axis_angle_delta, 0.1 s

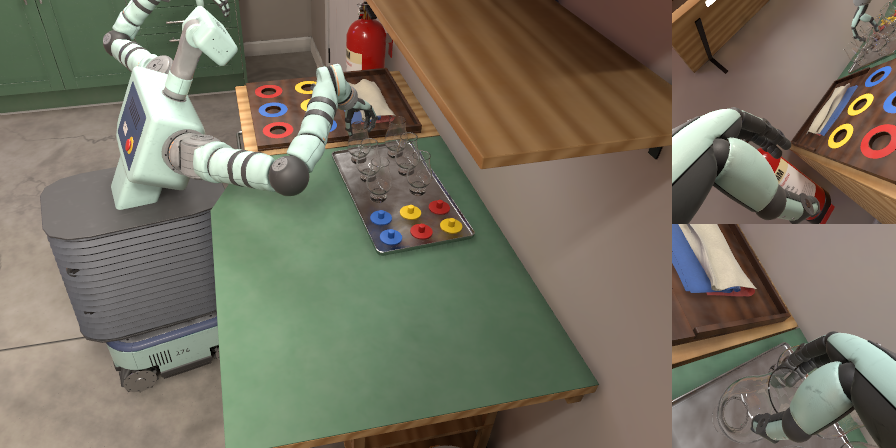R 606 -267 105, 0 0 -100, 99 17 0, 41, tips 13 12 104, 18 65 105, 3 66 105. L 396 387 222, 34 -25 -91, -73 53 -42, 52, tips 13 -7 105, 18 -71 106, 4 -72 106. Base. Camera 3 -1502 943, 30 70 -65, 92 -40 0

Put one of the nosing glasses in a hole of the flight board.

right position: 0.0 0.0 1.2; rotation: -0.92 0.38 0.03 0.1; gripper: 2.6; thumb: 0.1 1.5 -0.2; index: -0.1 -0.8 -0.1; middle: 0.0 -0.6 -0.1
left position: 0.0 0.0 0.0; gripper: 5.2; thumb: 0.0 0.0 0.0; index: 0.0 0.0 0.0; middle: 0.0 0.0 0.0
base: 0.0 0.0 0.0
